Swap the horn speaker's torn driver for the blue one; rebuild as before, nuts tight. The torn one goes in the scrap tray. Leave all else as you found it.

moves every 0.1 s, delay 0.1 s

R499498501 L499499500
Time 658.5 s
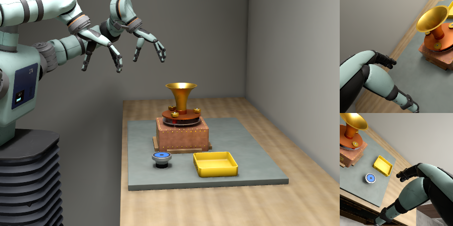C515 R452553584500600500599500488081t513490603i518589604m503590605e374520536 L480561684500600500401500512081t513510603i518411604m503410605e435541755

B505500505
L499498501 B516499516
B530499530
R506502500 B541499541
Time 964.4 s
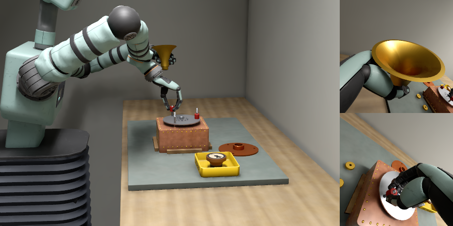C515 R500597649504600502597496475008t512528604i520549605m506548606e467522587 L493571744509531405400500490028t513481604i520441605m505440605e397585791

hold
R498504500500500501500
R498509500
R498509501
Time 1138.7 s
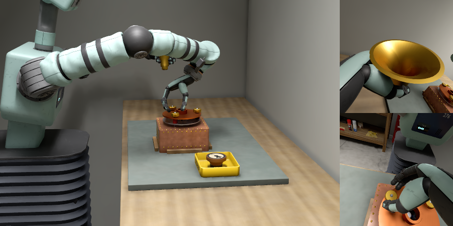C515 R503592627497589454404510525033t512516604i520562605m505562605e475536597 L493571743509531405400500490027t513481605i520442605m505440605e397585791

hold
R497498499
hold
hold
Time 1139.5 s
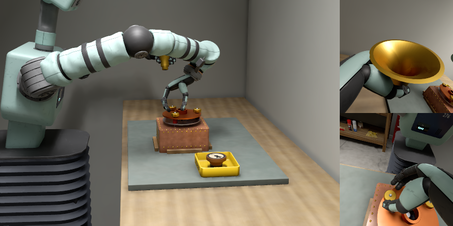C515 R503593628497589454404510525033t512516604i520562605m505562605e475536597 L493571744509531405400500490027t513481605i520442605m505440605e397585791

R498510498
R499509498t500503500i500497500m500498500
R499504499t500505500i500495500m500496500
R500503498500500499500t500505500
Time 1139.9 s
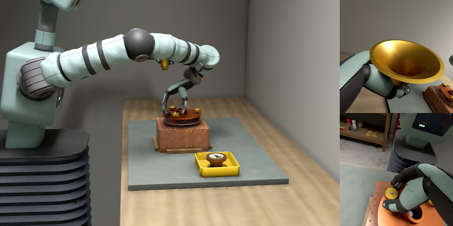C515 R502596628497589454404510525029t513519604i520560605m506560604e476538597 L492571744509531405400501490027t513481605i520442605m505440605e397585791

R501503498500501499500t500502500i500495500m500497501
Rt500499500i500495500m500497501 Lt500487497
Ri500495500
R500502498500501499500i500495500m499497502
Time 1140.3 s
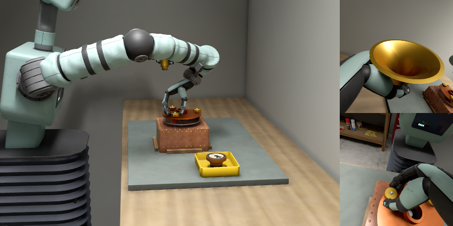C515 R502596628497589454404510526025t513519605i520554605m506557604e476539596 L493572744509531405400500490027t513481605i520442605m505440605e397585791

Ri499500500
R501502497499501500500m499497501
R501502497499501500500m499496501
R501502498500501499500
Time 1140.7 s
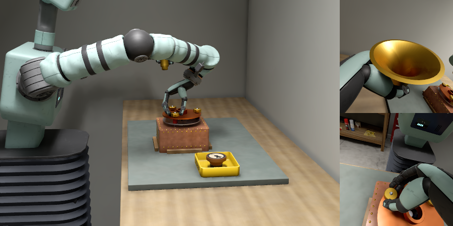C515 R502596628496589454404510527024t512518605i520555606m506554604e476539597 L493571744509531405400501490027t513481605i520442605m505440605e397585791

R501502498500501499500t500503500i500499500m499501501
Rt502520495i499490497m499494498
R501503497500501500500t504536485i498482493m499486493
R500502498500502500500t506544475i497476489m498480489
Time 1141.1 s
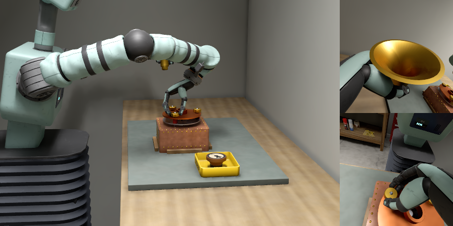C515 R503596628495589454405510529018t513522604i520553605m506553604e476539596 L493571744509531405400501490027t513481605i520442605m505440605e397585791

R500501498500505499500
R500501498500509499500t506542475i496476488m498479490
R500500497500511500500i497475488m497480490
R500501497500510500500m497479490
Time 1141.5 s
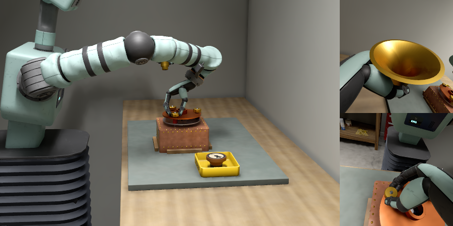C515 R503596628490589455409510540017t510523604i520553605m505553604e477540594 L493571744509531405400501490027t513481605i520442605m505440605e397585791

R500502499500510500500
R501502499499511500500
R501502499499512500500
R501502499500511499500
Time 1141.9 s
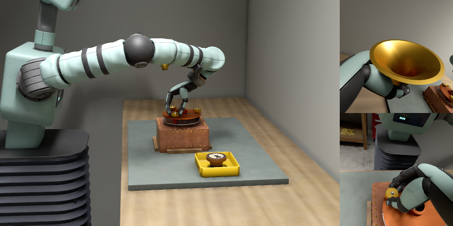C515 R503596628483588457416510553016t509524604i520552605m504553604e477542591 L493571744509531405400501490027t513481605i520442605m505440605e397585791

R501502499500511499500t511542475
R501502499500511500500
R501502498500511500500
R500502498500511500500
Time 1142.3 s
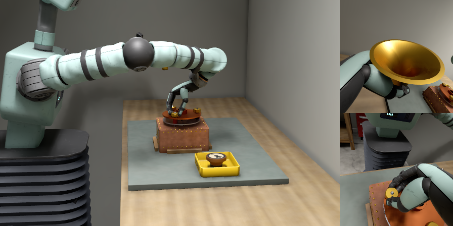C515 R503596628477589460426510566017t509524604i520552605m504553604e477544587 L493571744509531405400501490027t513481605i520442605m505440605e397586791

R500502498500512500500
R501502498500512500500t512542475
R501502498500511500500 Lt502487497
R500502498500511500500
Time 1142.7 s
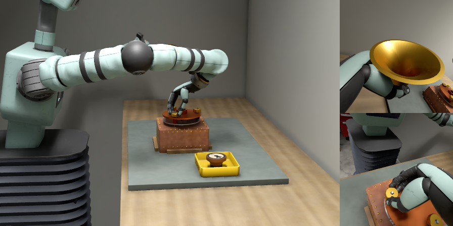C515 R503596628470589465437510577017t510523604i520552605m504553604e476546583 L493571744509531405400501490027t513481605i520442605m505440605e397586791

R500502498499511500500
R500502498499511500500
R500502498500507500500
hold
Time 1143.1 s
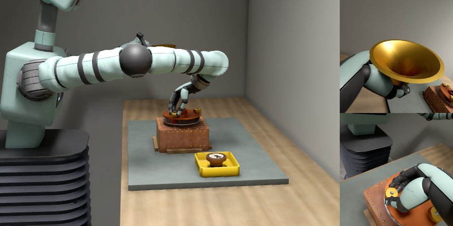C515 R503596628466589469448510585017t511523604i520552605m504552603e475547579 L493571744509531405400501490027t513481605i520442605m505440605e397585791

hold
Rt505524491i498487495m500489496
R499501498t499500500i500499500m500499500
Rt500499500i500501500m500501500
Rt500499500i500502500m500502500
Rt501499500i500502500m500503501
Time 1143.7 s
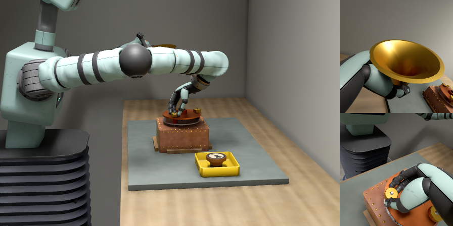C515 R503596628466589469449510585021t510520604i521554605m504553603e475547579 L493571744509531405400500490027t513481605i520442605m505440605e397585791

Rt501498500i500502500m500503501
Rt501493500i499508500m500510502
Rt501495500i499507500m500513502
Rt501498500m501515503
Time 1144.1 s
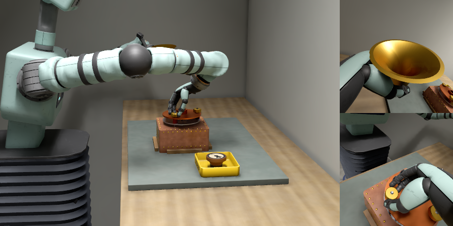C515 R503596628465589469449510585028t511516604i520559605m504556603e475547579 L493571744509531405400501490027t513481605i520442605m505440605e397585791

Rm501515503
Rm501515503
Rm501514503
Rm500513504
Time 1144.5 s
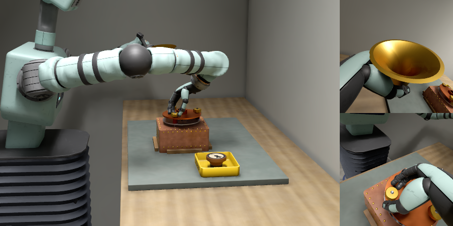C515 R503596627465589469449510585035t512516604i520562605m506563603e475547579 L493571744509531405400501490027t513481605i520442605m505440605e397585791

R499501499
hold
hold
R498501499499492499500m499510503
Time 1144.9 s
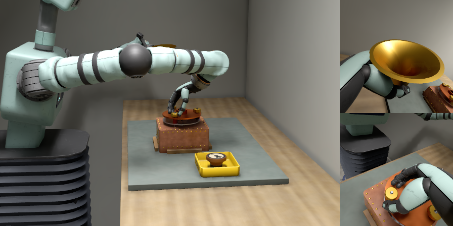C515 R503596627465589470449509586036t512516604i520562605m506566605e475547579 L493571744509531405400500490027t513481605i520442605m505440605e397585791

R497500500499479499500
R496501501499469500500m499508503
R496501501499466500500 Lt500487497
R496502500499465500500m499506502
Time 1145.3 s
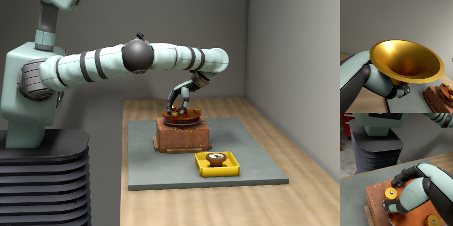C515 R503595628478589460424510564037t512516604i520562605m505568606e477543589 L493572744509531405400500490027t513481605i520442605m505440605e397585791

R496502498499465499500m499505502
R496503497499473499500
R497504496499487500500m500504501
R499505496t501504500i500495500m500495500
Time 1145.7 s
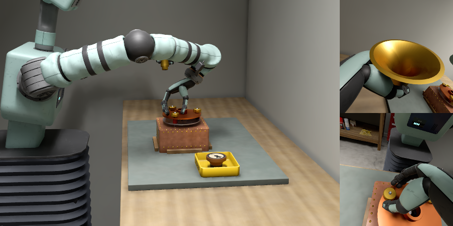C515 R503595628497589454404510526036t512516604i520562605m505567606e476538596 L493571744509531405400501490027t513481605i520442605m505440605e397585791

Rm500494499
Rt500504500i500495500
R501503497499501499500t500504500i500494500m500495500
Rt500499500i500494500m500496501
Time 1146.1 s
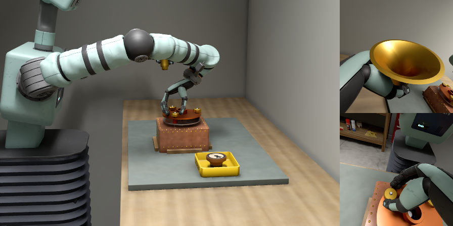C515 R502596628496589454404509526029t513519604i520557606m506563605e476539597 L493571744509531405400501490027t513481605i520442605m505440605e397585791

R500502498500501499500t500498500i500494500m499496501
Ri500499500m499496501
R500502497500501499500m499496500
Rm499496500
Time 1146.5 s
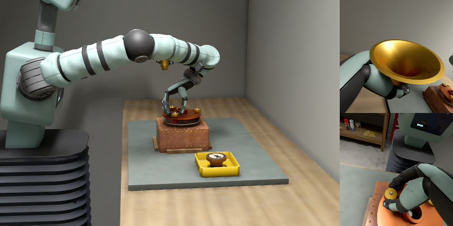C515 R502596628496589454404510527026t513518604i520554606m506559605e476539596 L493571744509531405400501490027t513481605i520442605m505440605e397585791

Rm499496500
R500502498500501499500
Rm500497501
R500502498500501500500m500497501
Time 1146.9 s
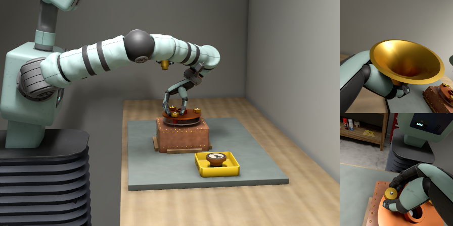C515 R502596628496589455405510529025t513518604i520554606m506555604e476539595 L493571744509531405400501490027t513481605i520442605m505440605e397585791

Rm500497501
R501502498499503500500t501518496i499490497m499495498
R501501497499507499500t504534487i497481493m499487494
R501501497500510499500t506544476i496475488m498481490
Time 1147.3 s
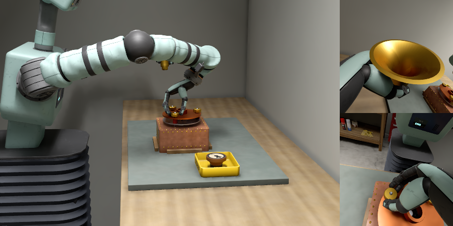C515 R502596628493589454406510532019t512521604i520553606m506553604e477540595 L493571744509531405400501490027t513481605i520442605m505440605e397585791

R501501498500511500500
R501500498500511500500i496474488m497480490
R500500497500511499500t507541476m496480490
R500500497500511500500i495474487
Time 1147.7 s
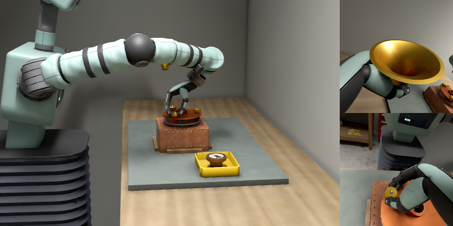C515 R503596628486589456412510547017t511524604i521553606m508554604e477542591 L493571744509531405400501490027t513481605i520442605m505440605e397585791

R500501498500510500500i495474487m497478488
R501501499500511500500
R501501499500511500500
R501501499500511500500t513540476
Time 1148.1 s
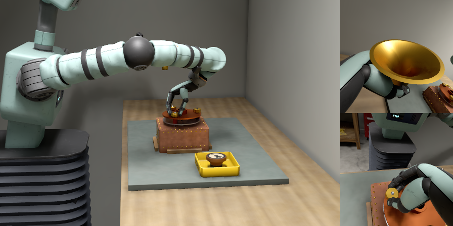C515 R503596627480589459421510561016t507524603i521551606m504553604e477544588 L493571744509531405400501490027t513481605i520442605m505440605e397586791

R501501499500511500500
R501501499500511500500
R500501499499512500500
R500501499500512500500
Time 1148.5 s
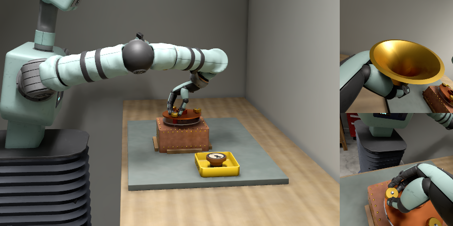C515 R503596627473589462432510572016t508524603i521551606m504553604e476546584 L493571744509531405400501490027t513481605i520442605m505440605e397585791

R501501498500511500500t514541476m500479490
R500501498500511500500
R500501498500512500500t514540476i493473485
R499501497500509500500
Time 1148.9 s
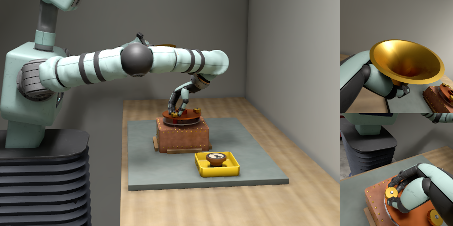C515 R503596628468589467444510582015t509524603i522552606m505552603e476547580 L493572744509531405400500490027t513481605i520442605m505440605e397585791

R498501497500504500500
hold
hold
R498501497500501500500t509523492i496485494m499490496
R498500497t501500500i500499500m500499500
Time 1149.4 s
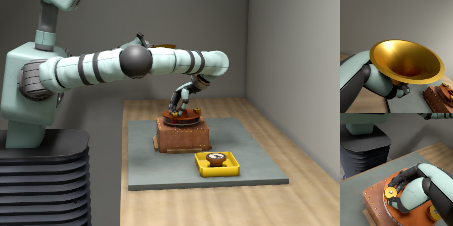C515 R503596628466589469449510585015t508525603i522552606m505552604e475547578 L493571744509531405400500490027t513481605i520442605m505440605e397585791

Rt500499500i500501500m500501500
Rt500499500i500502500m500501500
Rt501499500i499502500m500502500
Rt501498499i499502499m500502500
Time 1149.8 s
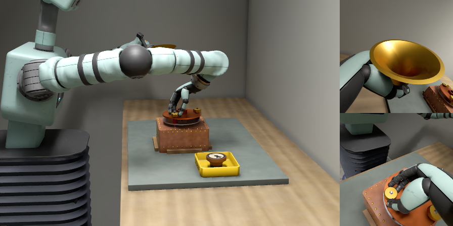C515 R503596628466589469449510586020t507522603i523554606m505554604e475547578 L493571744509531405400500490027t513481605i520442605m505440605e397585791

Rt503493500i499510499m500510501
Rt504493501i499508499m500512502
Rt504496501m500514502
Ri499501500m500513503
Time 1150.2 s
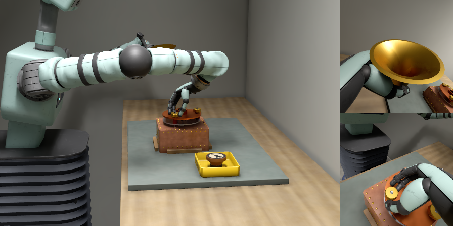C515 R503596627466589469450510586032t510516604i521562605m505559603e475547578 L493571744509531405400501490027t513481605i520442605m505440605e397585791

Rt501501501m500512503
Rt501501501i499499500m500511503
Rm500511503
R498501499 Lt502487496m500506498
Rm500511503
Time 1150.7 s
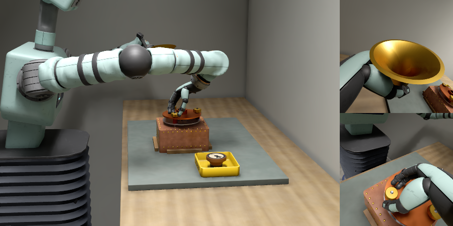C515 R503596627466589470450510586034t512516605i520562605m506564604e475547578 L493571744509531405400500490027t513481605i520442605m505440605e397585791

R498501499
R498501500500492500500
R497500500499478500500
R497500501499469500500
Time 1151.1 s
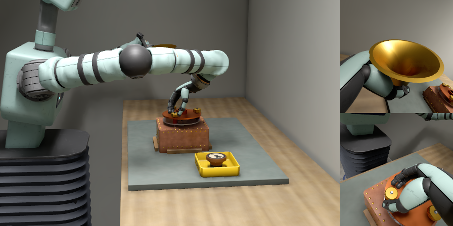C515 R503595627469589467442509581035t513517605i520562605m506566605e476546583 L493571744509531405400500490027t513481604i520442605m505440605e397585791

R496500501499466500500m499506502
R495501500499465500500
R496501499500465499500m499504502
R497502497500473499500m500503501
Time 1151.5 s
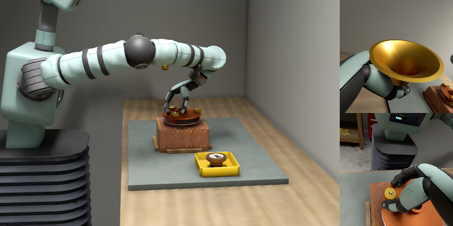C515 R503595628489589456410510542037t513516605i520562605m505569606e477540594 L493572744509531405400500490027t513481604i520442605m505440605e397585791

R498503497499487500500m500502501
R499504497t500505500i500495500m500495500
Rm500494500
Rt500505500i500495500
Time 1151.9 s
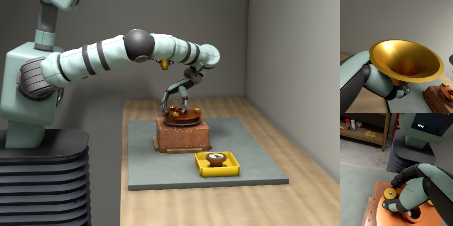C515 R503595628496589454404509526032t513519605i520560605m506567605e476539597 L493571744509531405400501490027t513481604i520442605m505440605e397585791

R500503497499501499500i500495500m499495500
Rt500500499i500495500m499495500
R500502497500501499500i500495500m499495500
Ri499500500m499495500
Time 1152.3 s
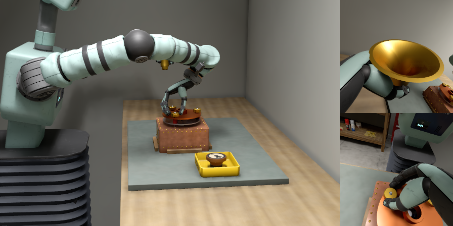C515 R503596628496589454404510527026t512520605i520554605m506563605e476539596 L493571744509531405400501490027t513481604i520442605m505440605e397585791

R500502498500501499500i500501500m499495500
Rt500499500
R500502498500501500500m499496501
Rm500496501
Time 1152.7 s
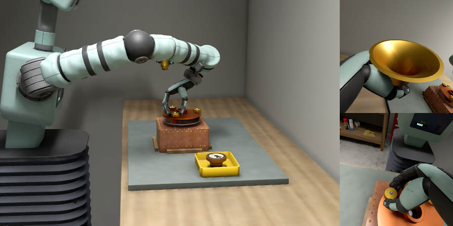C515 R503596628496589454404510528025t512519604i520555606m506558604e476539596 L493571744509531405400501490027t513481604i520442605m505440605e397585791

R500501498500501499500 Lt500488497
Rm500496501
R500501497500501500500m499496501
R500501497500503500500t501509499i499495499m499497499
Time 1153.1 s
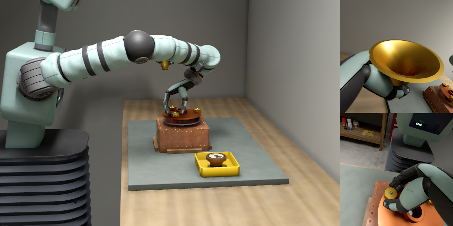C515 R503596628495589455405510529024t512519604i520555606m506554605e476539596 L493571744509531405400501490027t513481604i520442605m505440605e397585791

R501502498499507499500t503527491i498486495m499489495
R501502498499510499500t505540480i497478491m499482490
R501501497500511500500t507542476i497477489m498480489
R500500497500511500500t508542476i494476489m497478488
